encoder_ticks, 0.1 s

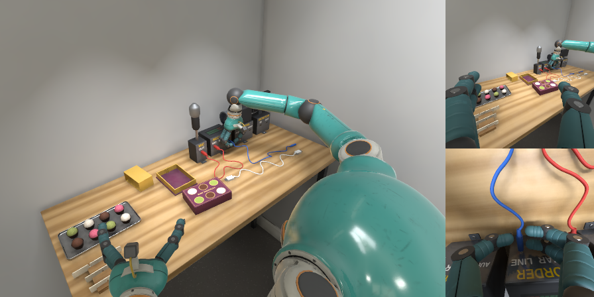R joints 98 70 -60 74 86 -92 -49, 624 -354 43, 9 -2 -100, 25 97 0, 17, tips 0 -18 130, 12 16 130, -12 16 131. L joints -53 64 80 144 -4 21 -172, 358 301 257, 77 -63 -7, -64 -77 -8, 126, tips 0 75 145, 12 -74 147, -12 -74 147. Torso joints 386. Base. Camera 1 481 669, 54 -66 -53, -78 -62 -2
3165,2846,1370,2890,3026,999,1488,17,0,-18,130,12,16,130,-12,16,131,1445,2777,2955,3684,1998,2282,89,126,0,75,145,12,-74,147,-12,-74,147,386,0,0,2048

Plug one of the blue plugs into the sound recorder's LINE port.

3163,2848,1373,2890,3027,1004,1453,17,0,-18,130,12,16,130,-12,16,131,1445,2777,2955,3684,1998,2282,89,126,0,75,145,12,-74,147,-12,-74,147,386,0,0,2048
